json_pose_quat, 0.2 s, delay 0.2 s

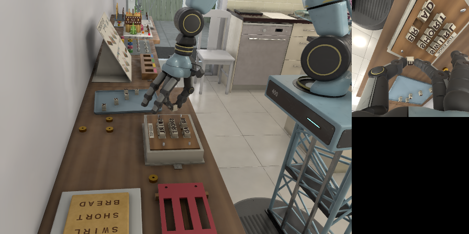R 500 -150 107, 11 5 -99, 90 41 11, 14, tips 0 -19 176, 30 106 171, 0 18 178, -30 105 171. Base. Camera 728 715 545, -23 -84 -48, -97 23 7
{"arm": {"position": [0.500, -0.150, 0.107], "rotation": [0.032, 0.541, 0.839, 0.048], "gripper": 0.014, "thumb": [0.000, -0.019, 0.176], "index": [0.030, 0.106, 0.171], "middle": [0.000, 0.018, 0.178], "ring": [-0.030, 0.105, 0.171]}, "base": [0.000, 0.000, 0.000]}

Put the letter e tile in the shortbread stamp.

{"arm": {"position": [0.487, -0.082, 0.107], "rotation": [0.037, 0.686, 0.725, 0.047], "gripper": 0.000, "thumb": [0.000, -0.015, 0.175], "middle": [0.000, 0.012, 0.177]}}
